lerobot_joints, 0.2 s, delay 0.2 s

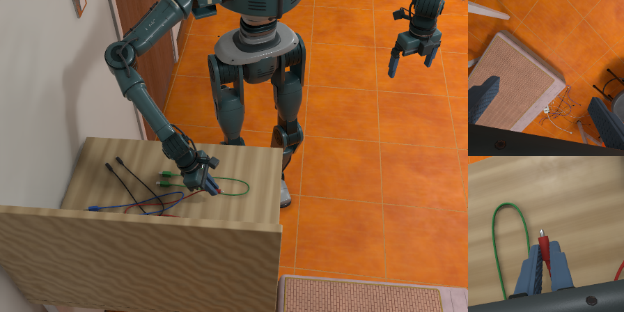R joints 54 64 -78 81 -78 51 -56, 488 -349 894, 20 40 -89, 87 -48 -2, 11. L joints 96 52 -84 96 -85 101 -135, 479 266 1159, 0 0 -100, 0 100 0, 110. Torso joints 508. Base. Camera 1384 -591 2162, -60 21 -77, 36 93 -2
{"right_j1.pos": 54.4, "right_j2.pos": 64.0, "right_j3.pos": -78.2, "right_j4.pos": 81.1, "right_j5.pos": -78.0, "right_j6.pos": 50.7, "right_j7.pos": -55.6, "right_grip.pos": 10, "left_j1.pos": 96.4, "left_j2.pos": 51.6, "left_j3.pos": -83.6, "left_j4.pos": 95.8, "left_j5.pos": -84.8, "left_j6.pos": 100.9, "left_j7.pos": -135.0, "left_grip.pos": 100, "t1.pos": 508.3, "forward.pos": 0.0, "left.pos": 0.0, "turn_left.pos": 0.0}

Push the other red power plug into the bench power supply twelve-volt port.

{"right_j1.pos": 58.3, "right_j2.pos": 59.2, "right_j3.pos": -82.6, "right_j4.pos": 84.0, "right_j5.pos": -97.4, "right_j6.pos": 42.0, "right_j7.pos": -9.4, "right_grip.pos": 0, "left_j1.pos": 96.3, "left_j2.pos": 51.6, "left_j3.pos": -83.6, "left_j4.pos": 95.8, "left_j5.pos": -84.8, "left_j6.pos": 100.8, "left_j7.pos": -135.0, "left_grip.pos": 100, "t1.pos": 508.4, "forward.pos": 0.0, "left.pos": 0.0, "turn_left.pos": 0.0}
